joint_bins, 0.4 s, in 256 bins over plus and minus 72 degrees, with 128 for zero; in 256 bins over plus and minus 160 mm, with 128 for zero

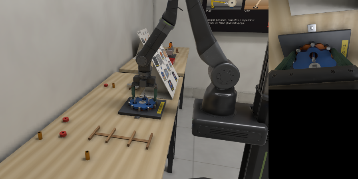R joints -5 36 112 0 32 94, 426 -34 39, 0 0 -100, -100 -1 0, 105. Torso joints 485. Base. Camera 184 1013 494, 26 -90 -35, -96 -27 0

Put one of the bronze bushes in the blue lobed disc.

128 124 128 128 133 128 243 128 128 128 128
